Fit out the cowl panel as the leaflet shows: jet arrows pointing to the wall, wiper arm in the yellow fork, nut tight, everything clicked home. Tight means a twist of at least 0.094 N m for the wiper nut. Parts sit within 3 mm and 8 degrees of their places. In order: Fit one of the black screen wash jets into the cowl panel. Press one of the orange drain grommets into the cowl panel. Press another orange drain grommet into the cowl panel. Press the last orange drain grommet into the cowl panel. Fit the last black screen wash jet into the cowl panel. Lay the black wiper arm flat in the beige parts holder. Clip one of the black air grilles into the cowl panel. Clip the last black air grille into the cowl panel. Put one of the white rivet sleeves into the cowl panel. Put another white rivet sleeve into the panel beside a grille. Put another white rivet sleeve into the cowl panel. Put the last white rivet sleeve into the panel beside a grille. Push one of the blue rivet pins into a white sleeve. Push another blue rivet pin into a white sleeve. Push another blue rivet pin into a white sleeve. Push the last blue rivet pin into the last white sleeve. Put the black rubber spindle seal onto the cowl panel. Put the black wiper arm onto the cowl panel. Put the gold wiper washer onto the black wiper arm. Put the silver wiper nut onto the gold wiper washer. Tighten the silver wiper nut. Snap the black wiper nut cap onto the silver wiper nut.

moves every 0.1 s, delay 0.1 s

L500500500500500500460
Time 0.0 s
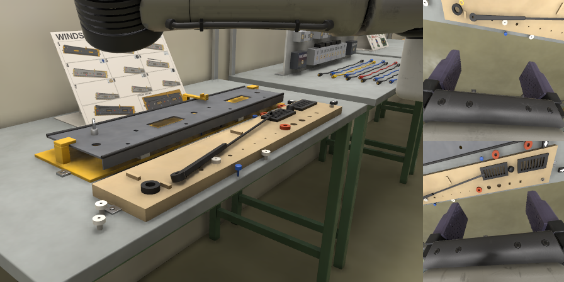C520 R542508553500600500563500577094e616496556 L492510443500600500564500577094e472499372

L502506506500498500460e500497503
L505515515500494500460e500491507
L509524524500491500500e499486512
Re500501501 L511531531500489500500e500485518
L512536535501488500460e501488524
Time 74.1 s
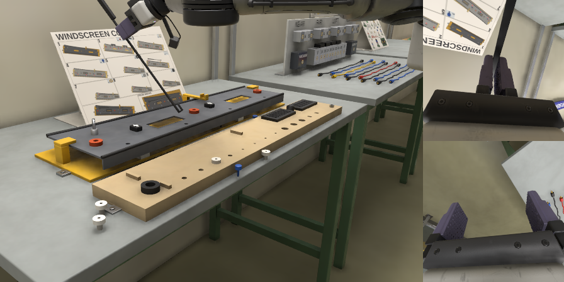C520 R656508617500600500456500590094e727483583 L439524518422559519481507402007e499498430

L486516454507480489500
L486519454507479488500
L486522457507480489500
L487523460506482490500
L490520467505485492500
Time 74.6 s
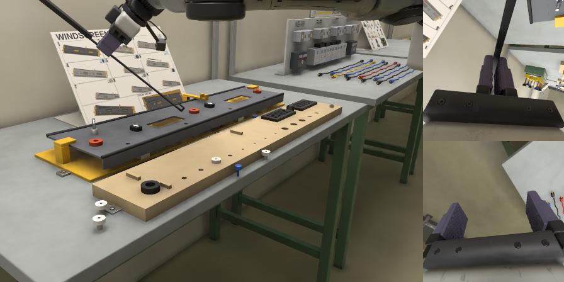C520 R656508617500600500456500590094e727483583 L431534495433574502520521404007e501496422

L493514476503489495500
L496508488501494498500
L499502496
L500499500
hold
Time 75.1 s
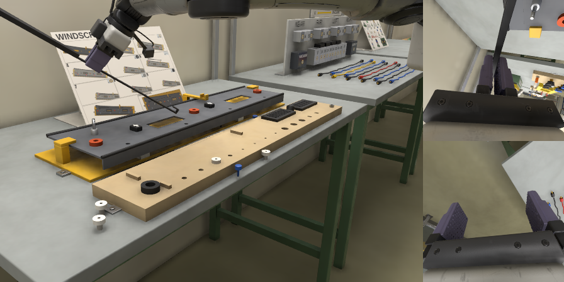C520 R656508617500600500456500590094e727483583 L429540487439579496534523409007e502495420

hold
hold
L500500500499500501500
L500507500
L500514500
L499518500500500501500
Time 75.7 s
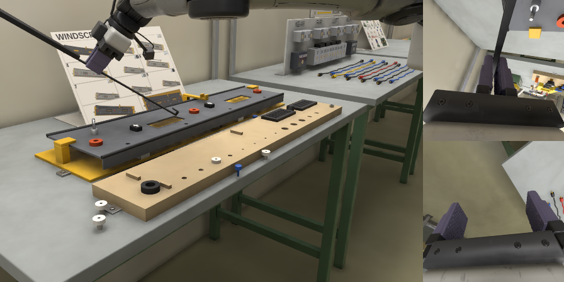C520 R656508617500600500456500590094e726483583 L429543487438579496534522409007e502496421

L500518500
L506517504500500500500
L512517507501500499500
L513518508502500496500
L510520506503500494500
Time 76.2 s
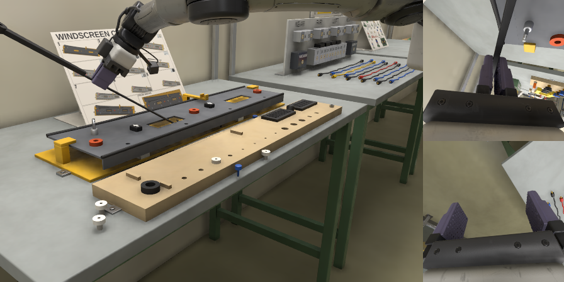C520 R656508617500600500456500590094e726483583 L433552489441580497535523409007e501497422

L509521505504500492500
L509521505505500492500
L511521506504500493500
L511521506504501493500
L513518507504501494500
